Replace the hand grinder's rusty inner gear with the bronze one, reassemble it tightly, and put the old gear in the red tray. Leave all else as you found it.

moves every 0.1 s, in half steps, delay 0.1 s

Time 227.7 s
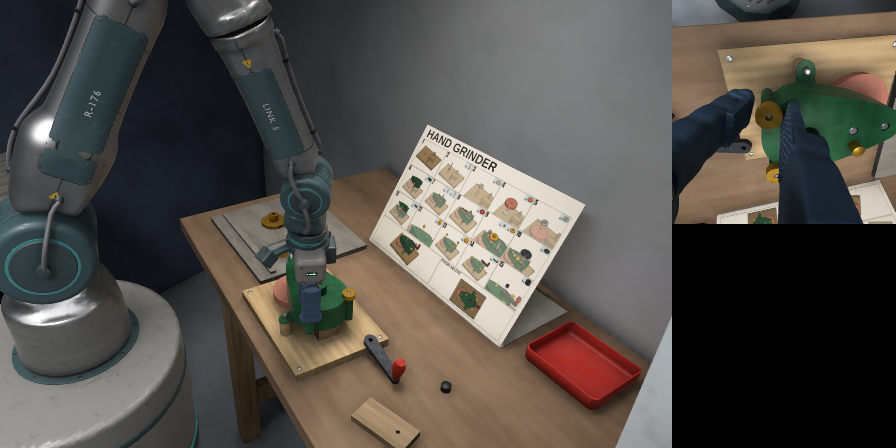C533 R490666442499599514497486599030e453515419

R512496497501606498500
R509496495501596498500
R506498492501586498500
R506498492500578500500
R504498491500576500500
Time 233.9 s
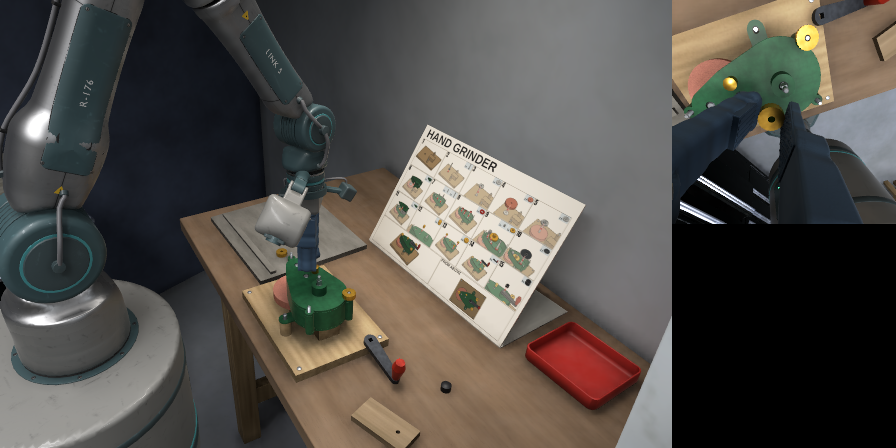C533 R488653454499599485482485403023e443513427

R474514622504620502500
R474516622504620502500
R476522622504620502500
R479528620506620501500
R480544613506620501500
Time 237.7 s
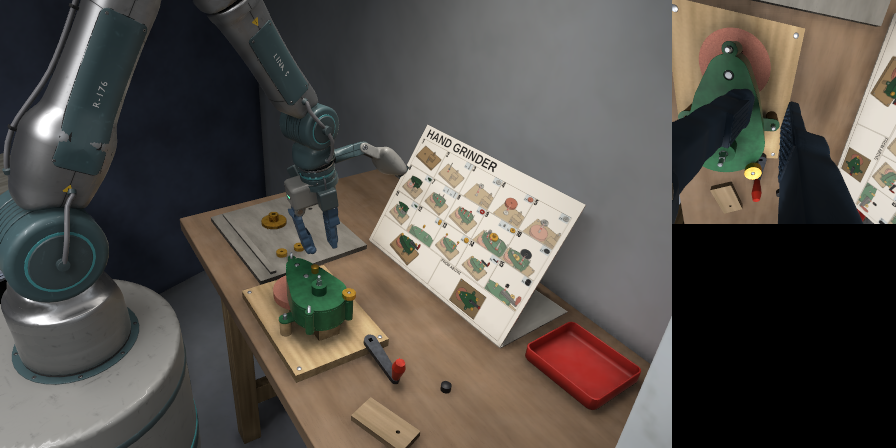C533 R500656471513599506595486529030e446516432

R550482384496606498500
R537484407496584498500
R523488440496554498500
R510494472
R501498492496506500500
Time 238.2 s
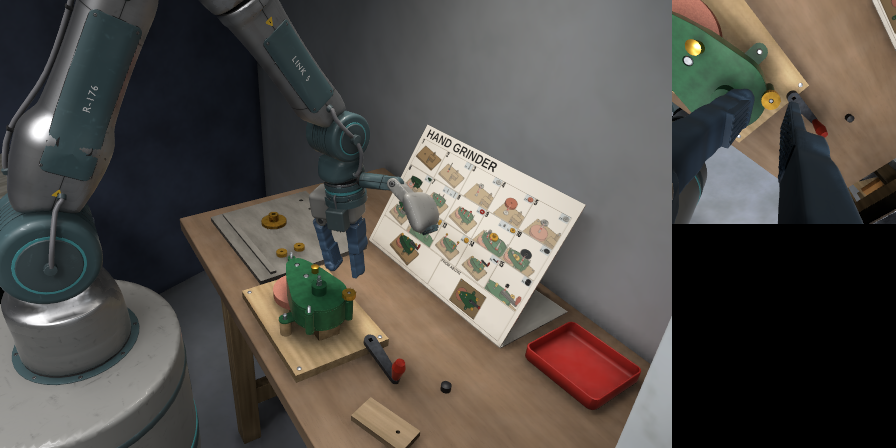C533 R511652446512599495587487452030e449514422

hold
hold
R496534498
R496566498
R496574498
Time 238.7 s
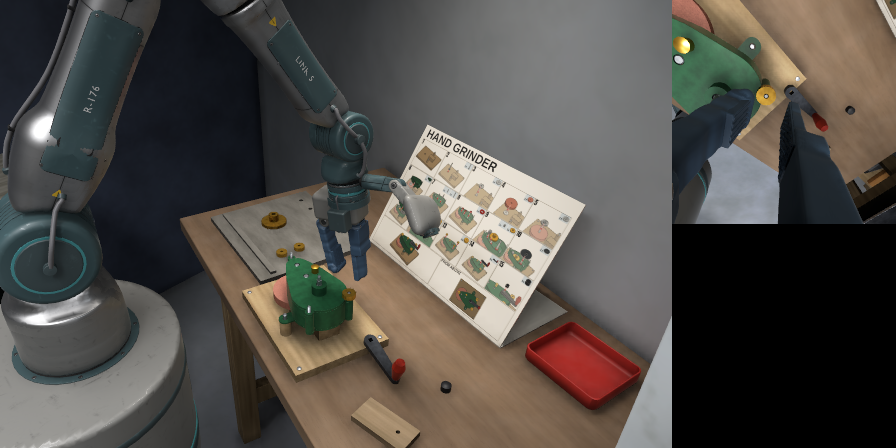C533 R511654445512599493585486450030e451515423

R498552499
R494526499
R493510501
hold
hold
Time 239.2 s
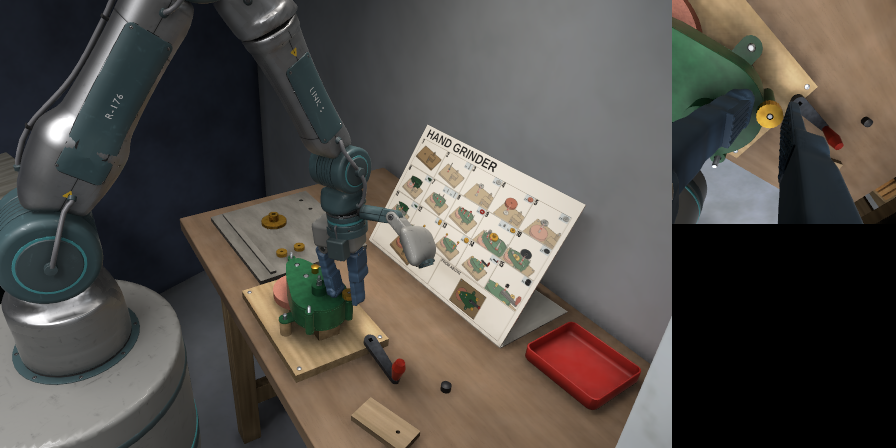C533 R510666445512599493585486450030e458521427

R497498501501500498480
hold
hold
R498498499500500500500
R498498499
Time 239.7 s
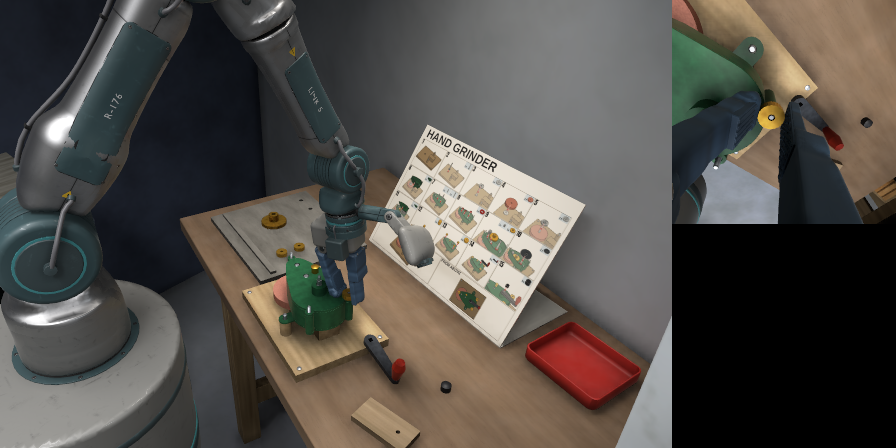C533 R510666445513599493585486450024e458521427

hold
hold
hold
R500498504500458500500
R501500509500416500500
R500500511500396500500
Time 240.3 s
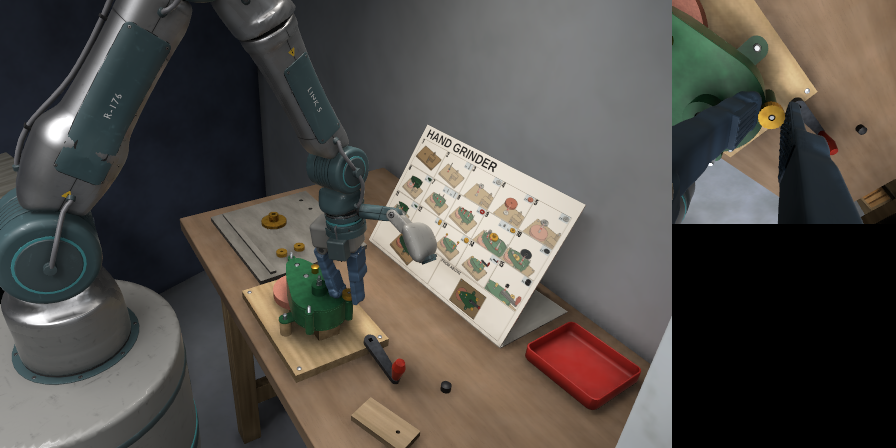C533 R510666446513599495593486466024e458521427

R498500510500400500500
R496500509500404500500
R494500508498406499500
R492500508498408499500
R492500508498406499500
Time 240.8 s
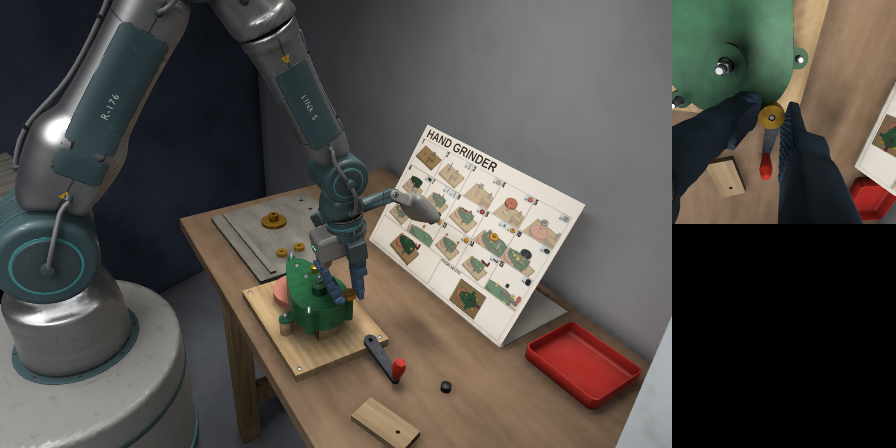C533 R510666449512599506587486548023e458520425

R489500506500402500500
R489500506500398500500
R486500503500392500500
R484498502500382500500
R484498497497376501500
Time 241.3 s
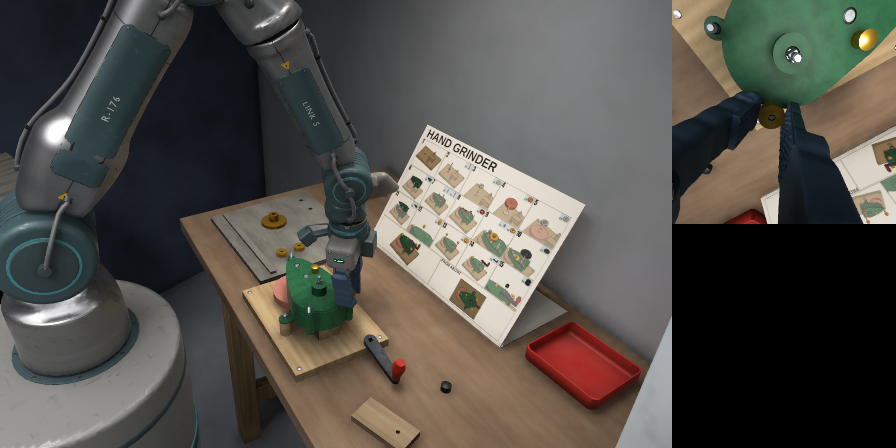C533 R508666451503599514518486597023e460520423

R483498495497374501500
R484498491498374499500
R485498489500372500500
R488498486498374499500
R491498485497374501500
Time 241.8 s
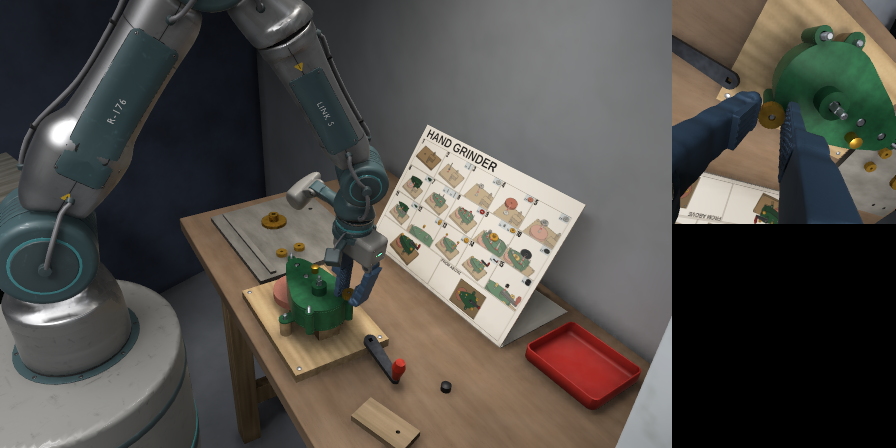C533 R505666449489599509421486560023e463522423

R494498484497374501500
R496498483498374499500
R500498485498374499500
R504498486498374499500
R506498487496374498500
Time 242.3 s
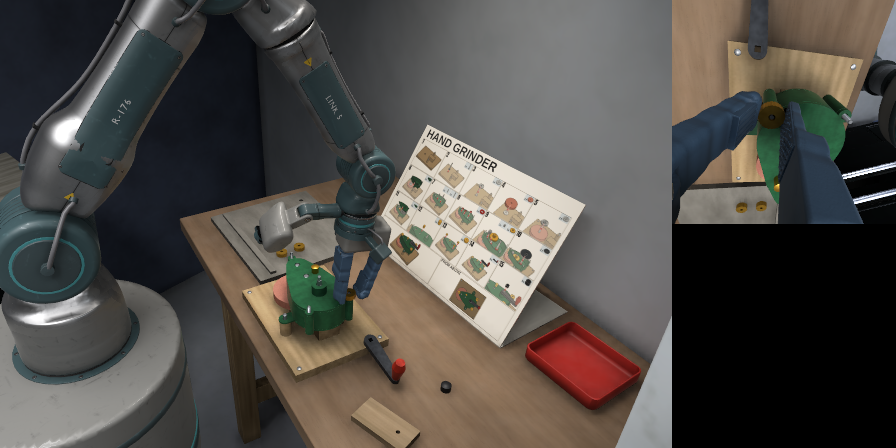C533 R504666446487599495411486456023e463524426

R509498489499374497500
R510498491499376497500
R511498494498376499500
R512498498498374499500
R513498501498378499510
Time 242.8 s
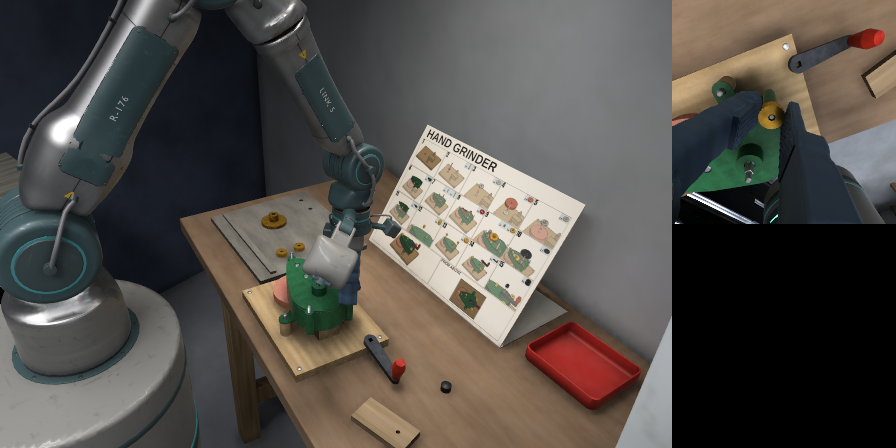C533 R507666444500599486498486401023e461523428

R508498501498414499507
R502498501499460497500
hold
hold
hold
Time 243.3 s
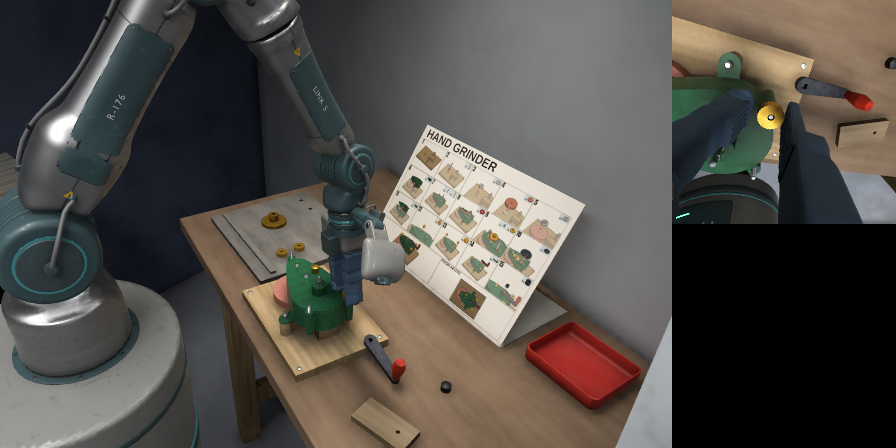C533 R509666444507599488546486413031e459521428

hold
hold
R493498497500550500500
R486496492502600501500
R483496495502630501500
R481496498502630501500
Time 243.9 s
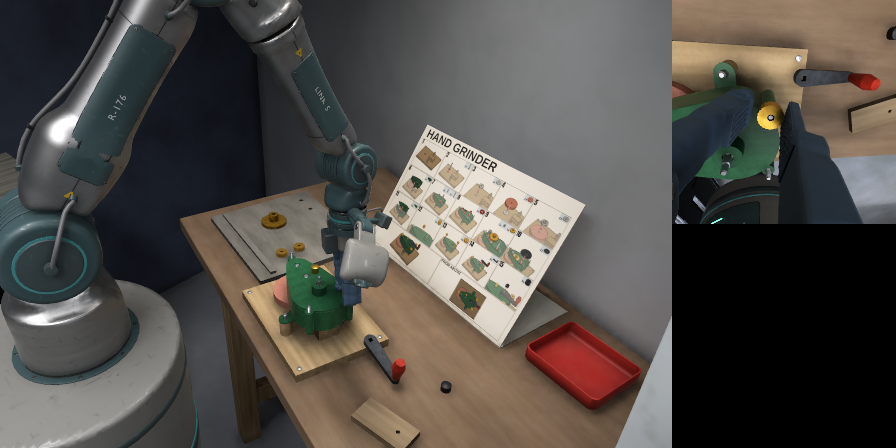C533 R508666443503599486516486402031e460522428

R481498505500628500500
R481498509502628501500
R484498513501628503500
R489498515502628501500
R493498517502628501500
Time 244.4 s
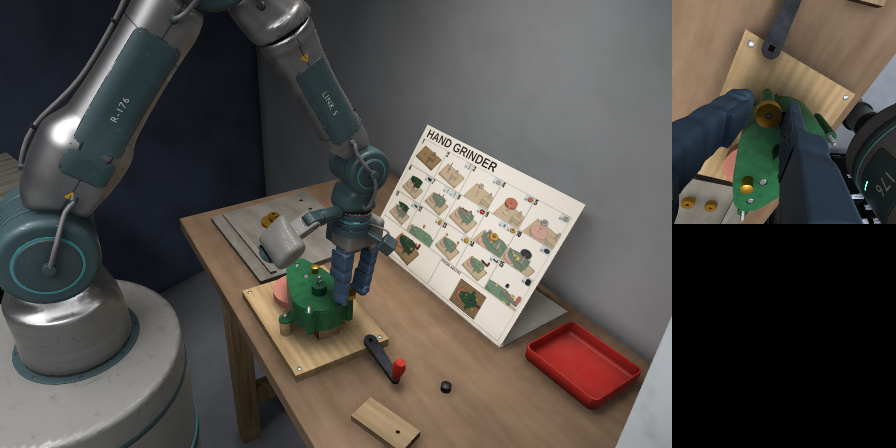C533 R504666445489599492418487444031e462523427

R495498517502628501500
R499498517504628502500
R503498514503628499500
R507496514503628499500
R508496512503628499500
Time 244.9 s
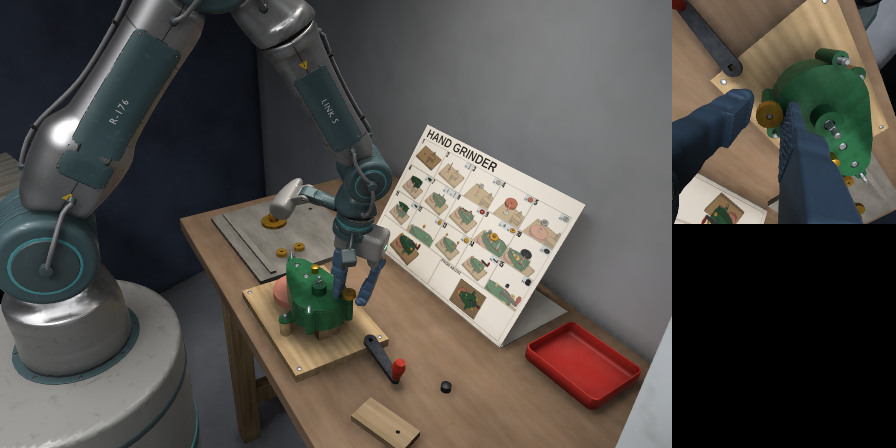C533 R504666449488599506414487549031e463523424

R513496510503628499500
R514498504503628499500
R514498502503626499500
R514496497501622498500
R512496497501614498500
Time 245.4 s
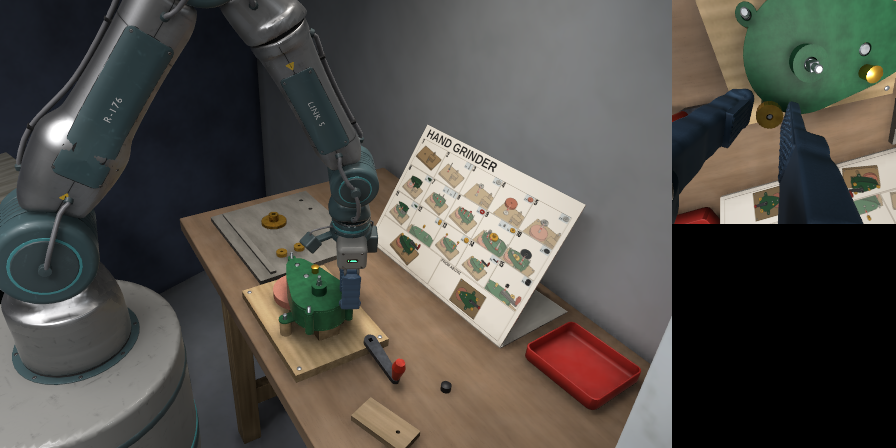C533 R508666451501599514507486599031e461521423

R511496494501604498500
R508498492501600498500
R507498490500596500500
R503498488500596500500
R501498487500596500500
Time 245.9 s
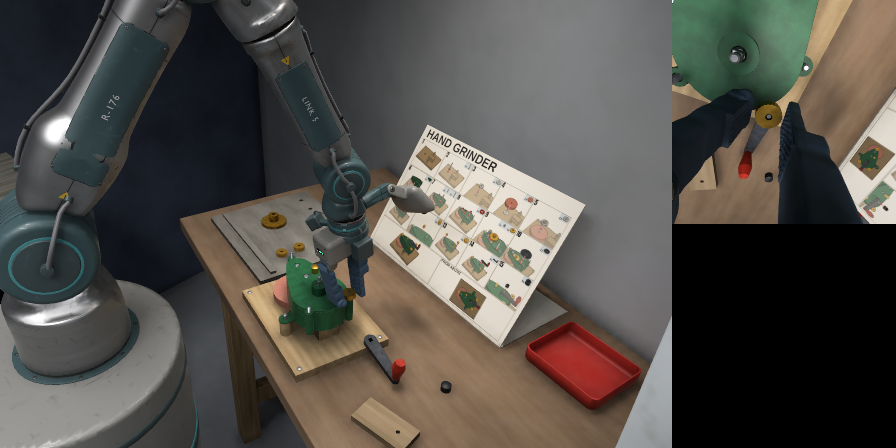C533 R511666449511599508583486554031e459520424

R497498488501596498500
R494498489499592497480
R495498491498562499500
hold
R496498498500504500500
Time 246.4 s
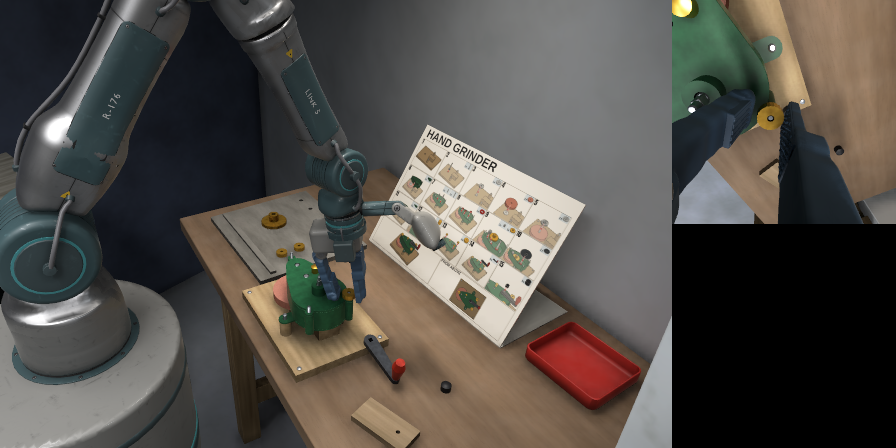C533 R511666447514599498597486482025e458520426

R498498499500500500500
hold
hold
R498498504500464500500
R497498507500426500500
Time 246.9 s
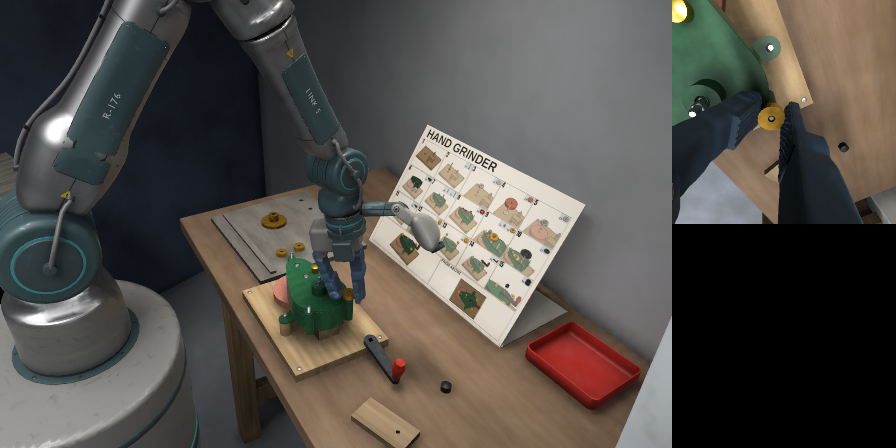C533 R511666447514599497597486480024e458520426

R496498509500406500500
R494498508500404500500
R494498508498404499500
R492498508498402499500
R491498507500402500500
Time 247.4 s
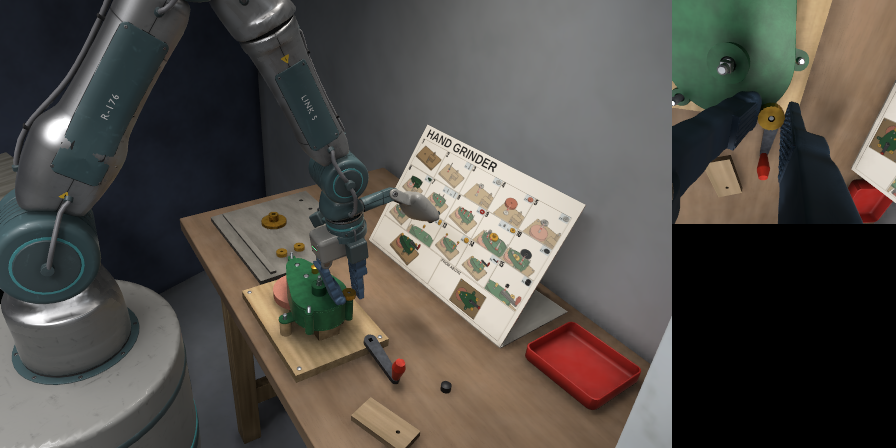C533 R510666449512599507585486550024e458520424

R489498504500400500500
R488498503500392500500
R486498503500382500500
R485498500500376500500
R485498496498372499500
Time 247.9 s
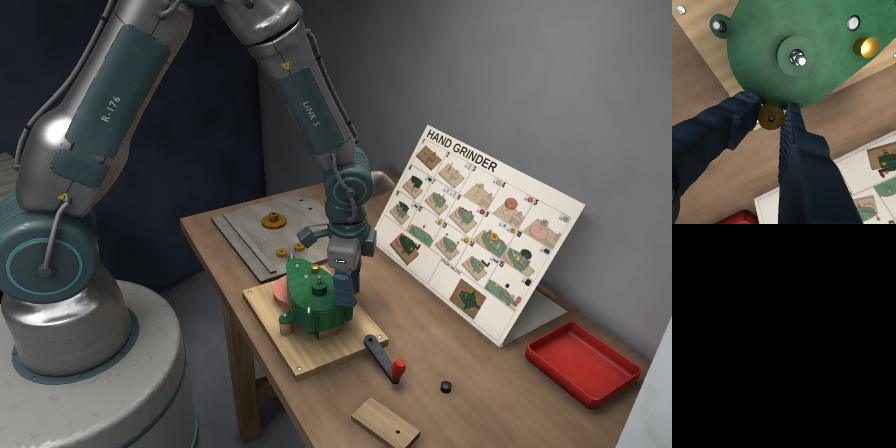C533 R508666450502599514512486598024e460521423

R485498494498370499500
R486498492498370499500
R489498489497370501500
R490498487498370499500
R495498487498370499500
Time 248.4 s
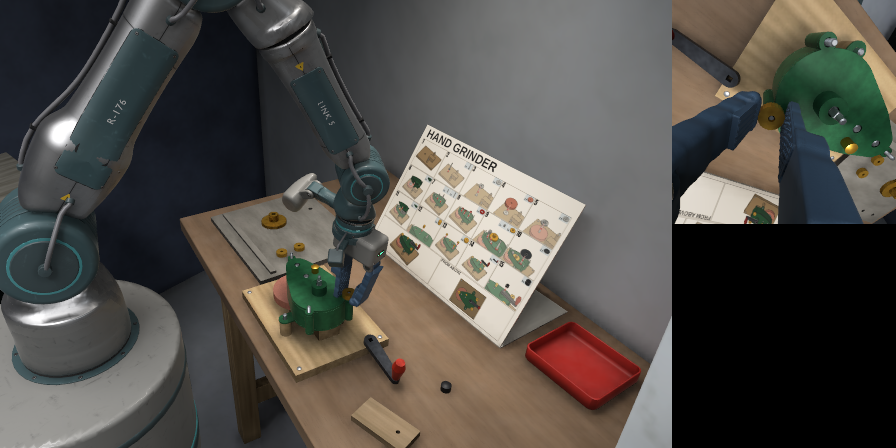C533 R504666449489599508417486554024e463523424

R497498486498370499500
R500498485498370499500
R504498486498370499500
R506498487498370499500
R508498491498372499500
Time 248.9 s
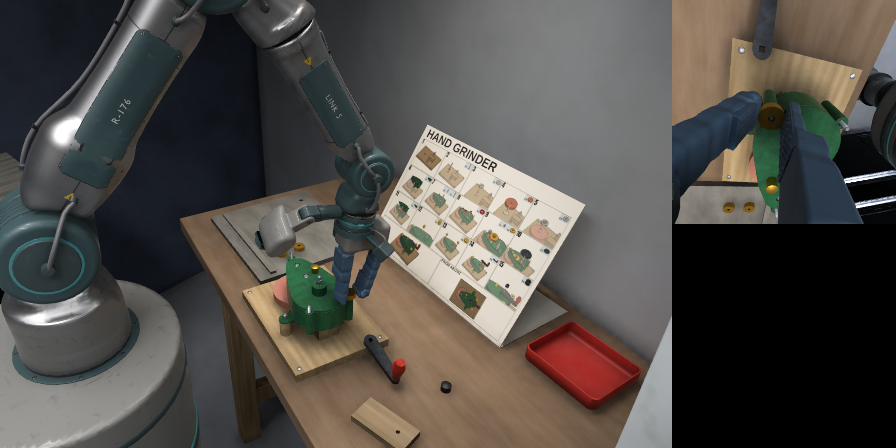C533 R505666445488599493416487448023e463523427

R509498493498372499500
R511498496498372499500
R512498498499372497500
R510498502499378497510
R506498501499416497507
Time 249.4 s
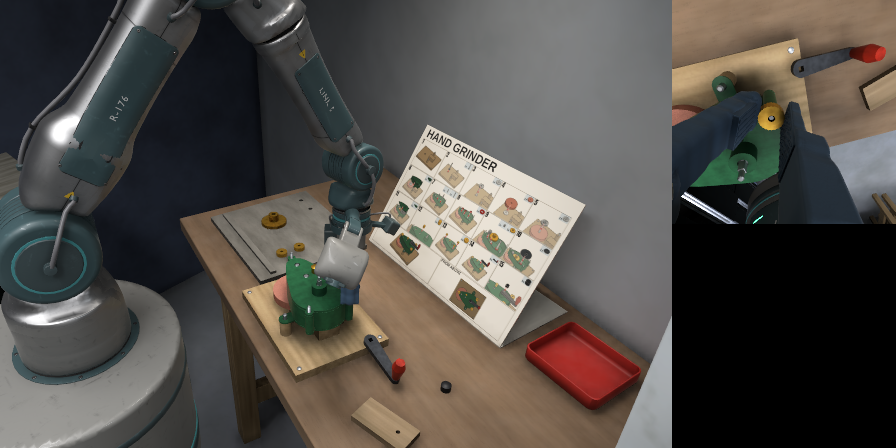C533 R508666444501599487510487401023e460522428

R500498500498464499500
hold
hold
hold
R493496497501550498500
